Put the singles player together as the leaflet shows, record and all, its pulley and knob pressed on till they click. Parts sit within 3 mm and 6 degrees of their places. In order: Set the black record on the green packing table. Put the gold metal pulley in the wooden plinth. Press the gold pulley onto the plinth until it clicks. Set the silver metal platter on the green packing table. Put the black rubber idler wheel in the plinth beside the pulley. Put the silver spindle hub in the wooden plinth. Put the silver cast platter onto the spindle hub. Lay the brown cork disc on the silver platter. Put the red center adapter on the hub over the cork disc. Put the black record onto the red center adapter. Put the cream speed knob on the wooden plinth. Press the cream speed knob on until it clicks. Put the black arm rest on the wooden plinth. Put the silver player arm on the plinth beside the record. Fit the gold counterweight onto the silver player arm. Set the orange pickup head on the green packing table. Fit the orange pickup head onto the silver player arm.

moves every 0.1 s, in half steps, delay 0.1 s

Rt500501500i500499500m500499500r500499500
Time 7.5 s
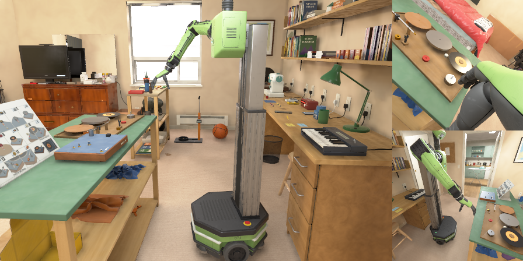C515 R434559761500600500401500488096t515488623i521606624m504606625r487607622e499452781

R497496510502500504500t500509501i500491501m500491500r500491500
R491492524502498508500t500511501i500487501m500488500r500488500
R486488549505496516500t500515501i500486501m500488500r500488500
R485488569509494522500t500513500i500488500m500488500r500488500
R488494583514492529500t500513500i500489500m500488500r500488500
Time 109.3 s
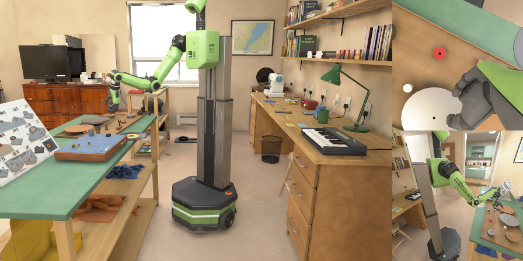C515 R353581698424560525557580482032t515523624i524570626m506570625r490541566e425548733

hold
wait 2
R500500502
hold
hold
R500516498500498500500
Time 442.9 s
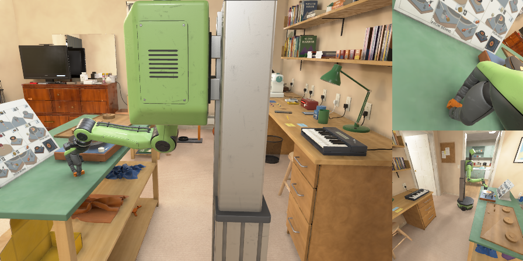C515 R380612502505600507420500559001t515535624i516559625m506544568r490541559e472570484

R500466500502502498500
R500458500504500498500m500500497r500501498
R498446500504502498500
R496432500504504498500
R496420500504506498500
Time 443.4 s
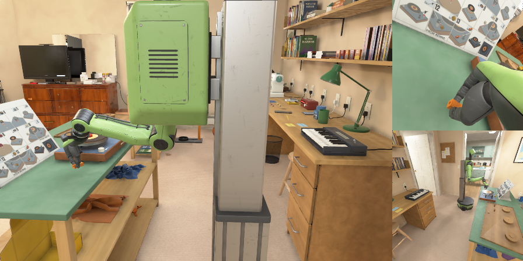C515 R380602502506599510420499561001t515535624i516558625m507544564r490542556e470569486

R496418498502508498500
R498424498502510498500
R502436500500510500500
R504452500500508500500
R504466500
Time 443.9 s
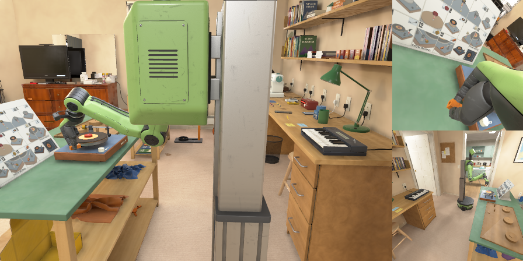C515 R380583502508599511425499567001t515535624i516558625m507544563r490542556e462566489

R502480500500502498500
hold
hold
hold
hold
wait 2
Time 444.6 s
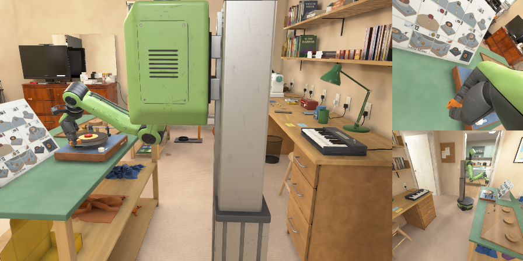C515 R380579502509599511426499568001t515535624i516558625m507544563r490542556e460565489

hold
R495498516502504500500
R488492535504508500500
R479486557506512500500
R476480573506514500500
R477474589508518498500
R479468599508520498500
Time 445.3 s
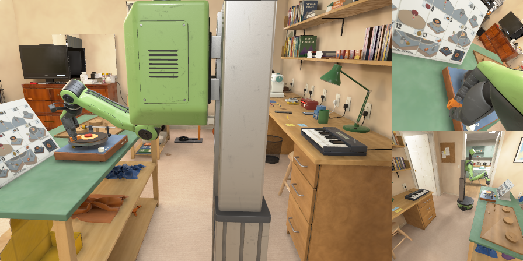C515 R376577513510599513432497573001t515535624i516558625m507544563r490542556e456560494

R485464605508522500500
R491462607508524500500
R499458606506524502500
R505456604506524502500t503517494m500501499r500501500
R513454603504524502500
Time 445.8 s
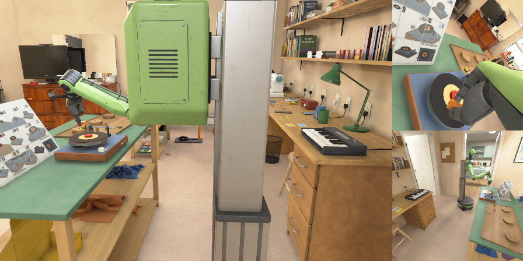C515 R372568539515598516448494585001t515535624i516558625m507544563r490542556e448549503

R519454603504526502500
R527454601502526502500
R533454596502526504500
R541454594500526504500
R549454592500528504500
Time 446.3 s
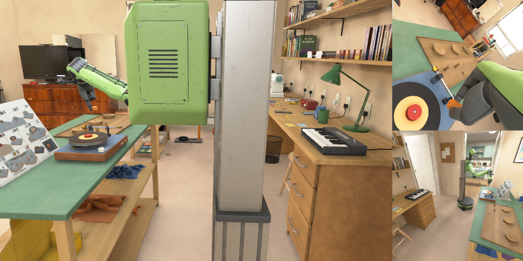C515 R377556566517598515469491595002t515535624i516558625m507545562r490543556e444535511

R555456587498528504500
R558460583498526506500
R560466573496524504500
R557472561496522504500
R548476548496520504500
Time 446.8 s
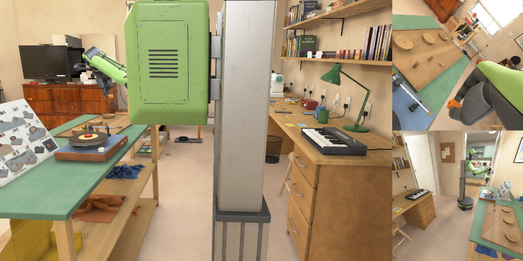C515 R391546588516598508493493600002t515535624i516558625m507545562r490543556e444522518

R540482534498516504500
R531488524498510502500
R521494515500506502500
R510496507500504500500
hold
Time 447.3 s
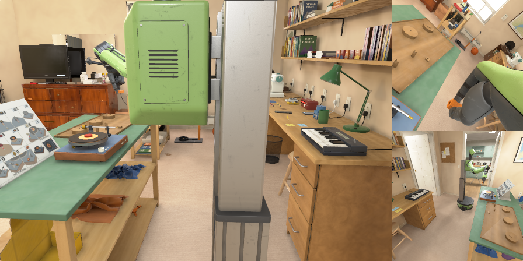C515 R401542597513599503505496600002t515535624i516558625m507545562r490543556e445515521

hold
hold
R498500498 B502500498
R498500498500500500500 B507500495
B509500493
B506500495
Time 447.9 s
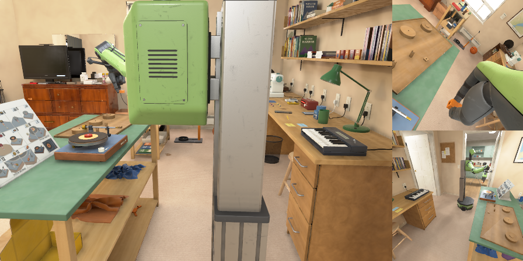C515 R401542597513599503507496600002t515535624i516558625m507545562r490543556e445515522

R498500500
hold
hold
hold
hold
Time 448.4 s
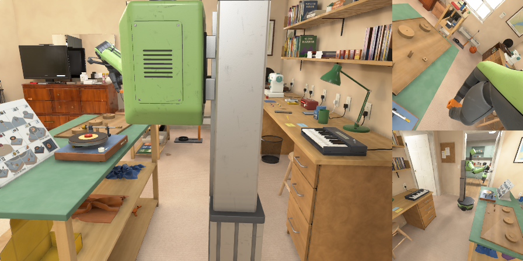C515 R402542598513599503507496600002t515535624i516558625m507545562r490543556e445515522

hold
hold
hold
R500502500
R500512500e500512500
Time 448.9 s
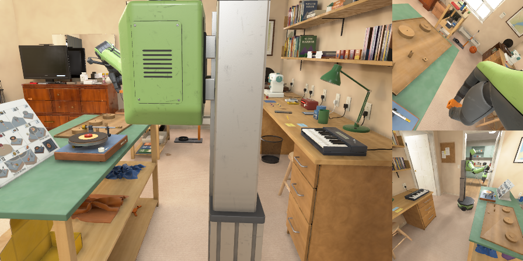C515 R401542598513599503507496600002t515535624i516558625m507545562r490543556e445515522

R500526500e500528500
R500540498e500540500
R500548500e500544500
R500552500e500546498
R500550498e500546500
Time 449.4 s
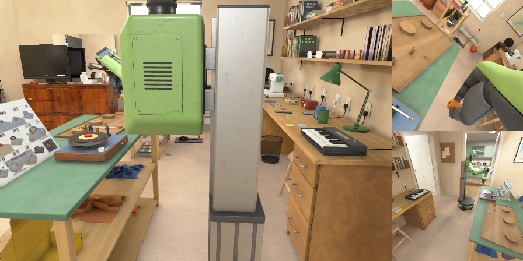C515 R401550598513599503507496600002t515535624i516558625m507545562r490543556e445522522

R500544498e500546500
R500546498e500546500
R500544500e500544500
R500542500e500544500
R500542500e500544500
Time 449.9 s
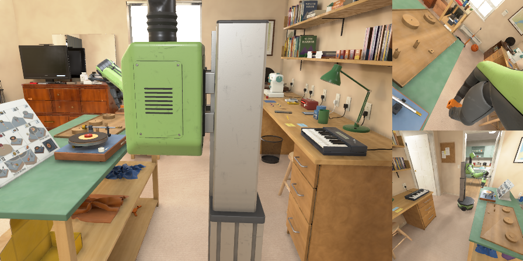C515 R401562598513599503508496600002t515535624i516558625m507545562r490543556e445534522

R502544498e500546500
R502544498e500546500
R500546500e500546500
R500542500e500544500
R500532498e500540502
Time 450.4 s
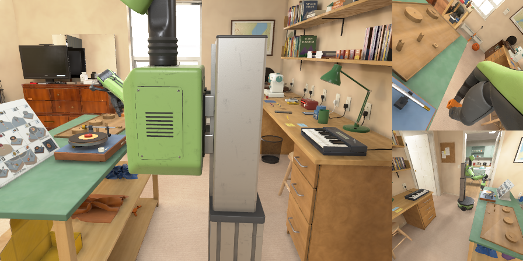C515 R401574598513599503508496600002t515535624i516558625m507545562r490543556e445546522

R500516498e500526502
hold
hold
R500500500
hold
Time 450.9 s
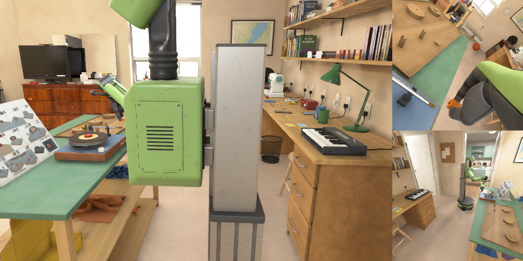C515 R401578598513599503507496600002t515535624i516558625m507545562r490543556e445552522

hold
R500516500498502500500
R500532500
R500544502498504500500
R500546502498504500500
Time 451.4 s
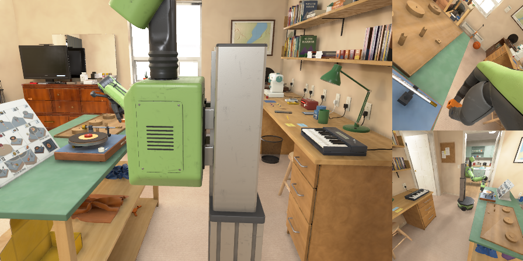C515 R401581598513599502508497600002t515535624i516558625m507545562r490543556e444552522

R500538500498504500500
R500526498
R500512500
hold
hold
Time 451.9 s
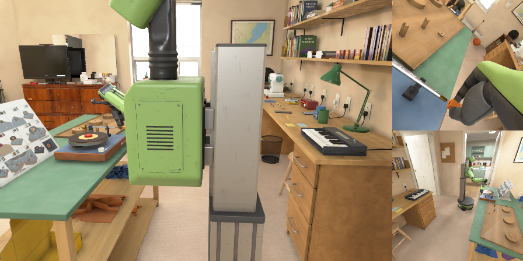C515 R401590598513599500511498599002t515535624i516558625m507545562r490543556e444554521

hold
R496498498
R490496499502498502500
R488496499502498504500
R490498501
R492500500502498502500
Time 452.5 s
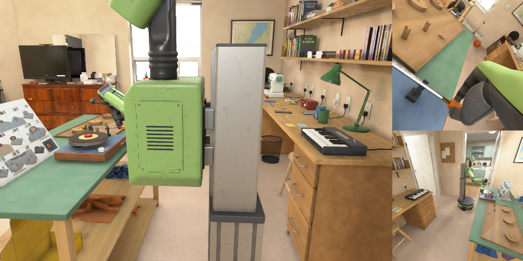C515 R399589598512599501510497599002t515535624i516558625m507545562r490543556e443555521

R492500500502498502500
Rt504518493i503484494
hold
hold
R498500498
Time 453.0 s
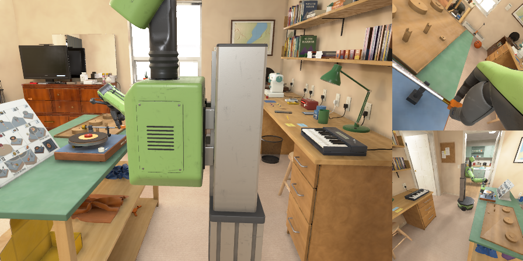C515 R399589599511599502509497600001t514536624i516559625m507545562r490543556e443555521

R502500498498500498500
R508500500498502498500
R510500499500502496500
R512498499500502496500
R512498499
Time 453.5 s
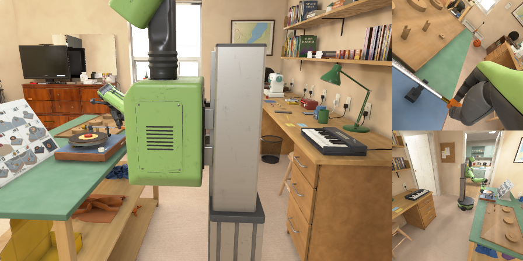C515 R400589598513599501510497599001t516536624i516559625m507545562r490543556e443555521

R508498500498502498500
hold
hold
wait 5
R498496498502500500500
R494492498504500502500
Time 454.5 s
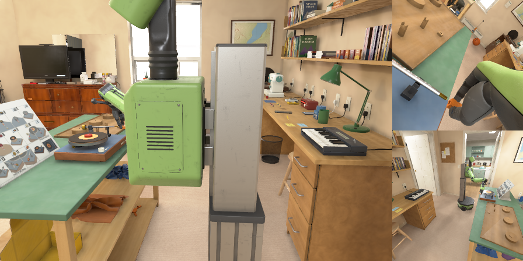C515 R402589598514599500511498599001t516536624i516559625m507545562r490543556e444554521

R492490496t503516494i502483493
R490492497502498502500
R490496499502498502500
R490498499502498504500
R490500501
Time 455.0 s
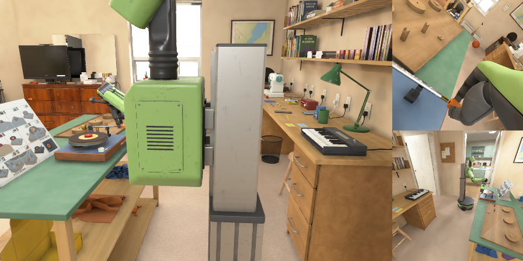C515 R400588598512599503510496599002t517535624i516559625m507545562r490543556e444555521

R492500500500498502500
R492500500
hold
hold
hold
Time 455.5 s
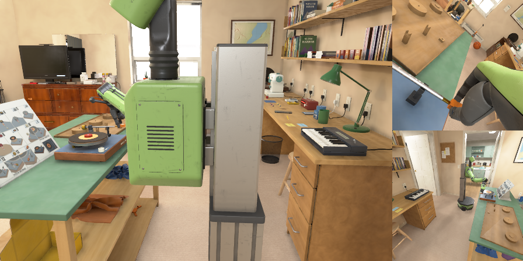C515 R399587598511599503509496599001t515536624i516559625m507545562r490543556e444555521

R498500498
R502500498500502498500
R508500500
R510498499500502496500
R512498499498502496500
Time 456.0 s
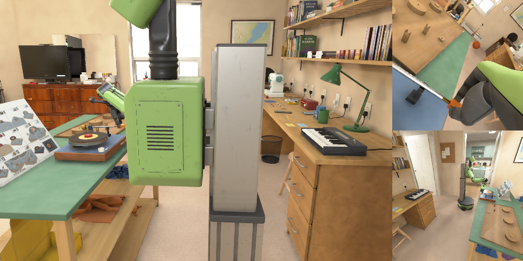C515 R399588598512599503510496599002t516535624i516559625m507545562r490543556e444555521

R512498499
R508498500500502498500
hold
hold
hold
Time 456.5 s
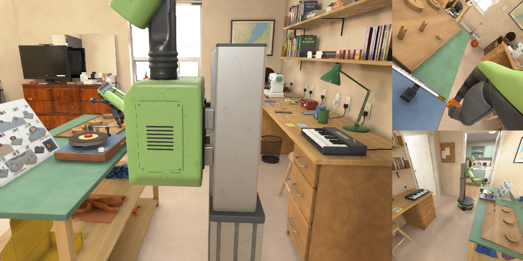C515 R401587598514599503511496599002t517535624i516559625m507545562r490543556e445555521

hold
R498502500496500502500
R494504500
R492504500496500504500
R492504498496500504500
R492500500t501517494
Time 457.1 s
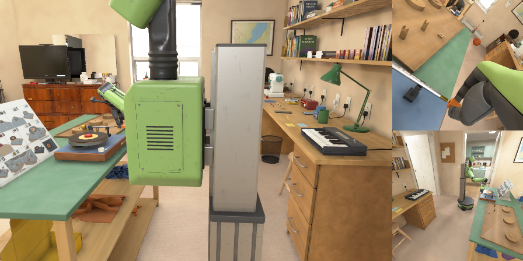C515 R400588598512599500511499599002t517535624i516559625m507545562r490543556e443554521

R492500500500498502500
R492500500502498502500
R492500498
hold
hold
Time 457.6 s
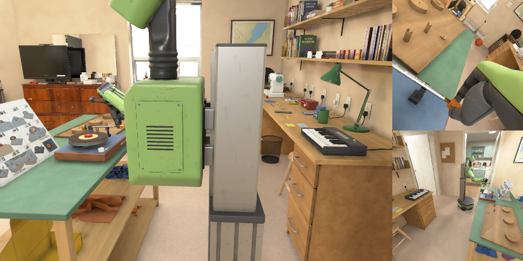C515 R398588598510600500510499599002t516535624i516559625m507545562r490543556e442553521

R500500500500500500500
hold
R498498500
R492498500500498502500
R488500501502498504500
R486502501502498504500
R488500501500498504500
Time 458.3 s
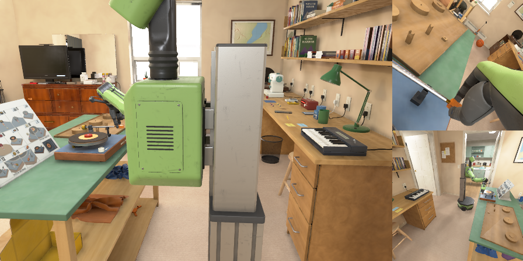C515 R397588598508600501509499600002t516535624i516559625m507545562r490543556e442553520

R492500500
R496500500500500502500
hold
hold
R500502498500502500500
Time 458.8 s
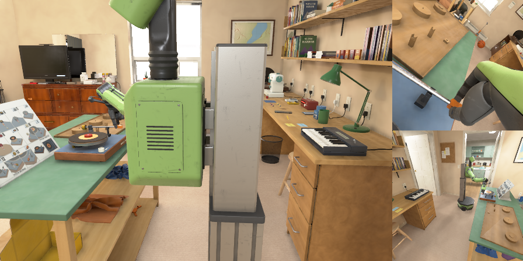C515 R395589599506600501509499600002t516535624i516559625m507545562r490543556e441553520

R500504496
R500504494500504500500
R500504494500504502500
R502506496500506502500
R502506496t501512496i502487495
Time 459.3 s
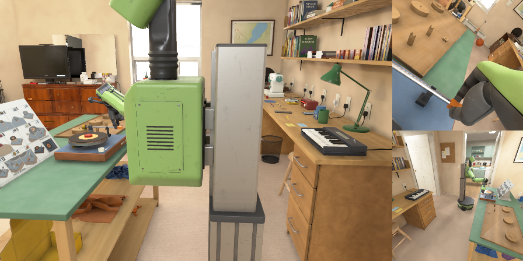C515 R395589598506600501512499599002t516535624i516559625m507545562r490543556e441554520

Rt500504499i501495499
Rt500499500i500501500
Rt500498500i500502500
Rt500497500i499503500
Rt500496500i499504500
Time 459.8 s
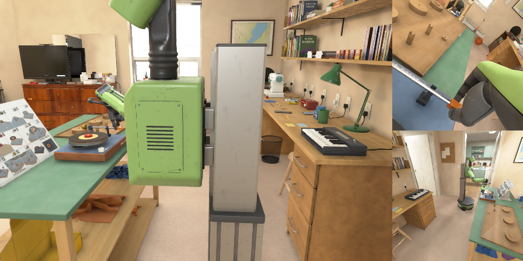C515 R395590597506600501513499599005t515533624i516561625m507545562r490543556e441554520

hold
Rt500497500m500500502r500498504
Ri500502500m500499507r500497506
Rm500499505r500497507
R500498500t500499500m500499507r500499506
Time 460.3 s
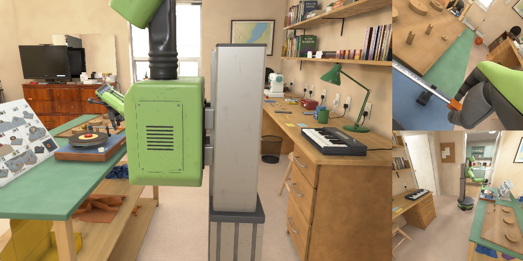C515 R395590597506600501513499599011t515529624i515565625m507544566r490541560e441554520

R500486500m499500505r500500504
R500472498m499500505
R500462498498498500500r500500501
R498460500498496500500m500500502r500500501
R500466500500496500500
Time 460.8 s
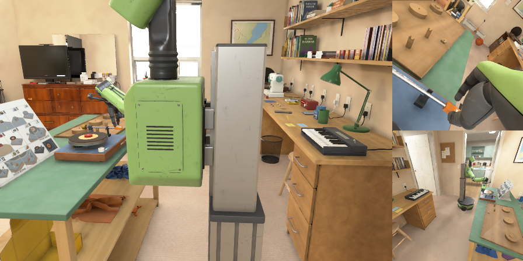C515 R395584597505600500512500599012t515528624i515566625m506543573r490540565e441553520

R500472498
R502472494500498498500
R505466488
R511454479502500494500
R516442469502500492500
